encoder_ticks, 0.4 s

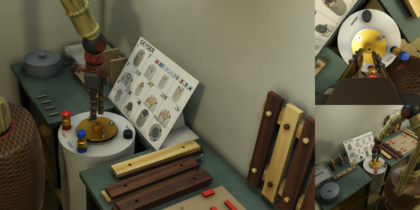R joints -12 0 41 114 -1 26 49, 418 77 106, 0 -1 -100, -59 -81 1, 30. Torso joints 262. Base. Camera 5 -1181 986, 40 75 -54, 90 -43 7
1916,2043,2516,3341,2032,2339,2607,30,262,0,0,2048

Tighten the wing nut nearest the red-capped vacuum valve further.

1860,2059,2517,3328,2045,2337,2201,30,262,0,0,2048
